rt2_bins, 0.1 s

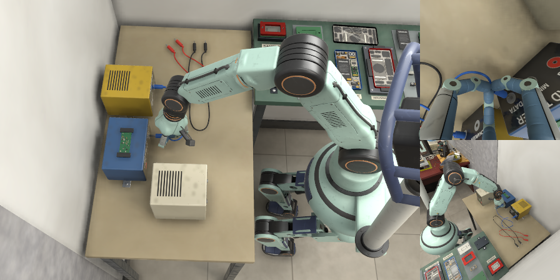R 510 -19 840, 18 5 -98, 94 29 18, 1, tips 0 -7 131, 8 5 133, -8 2 132. Base. Camera 324 506 1995, 4 -42 -91, -99 -15 3

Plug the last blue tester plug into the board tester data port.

0 128 128 128 128 128 128 255 128 128 128 128 128 128 128 128 128 128 128 128
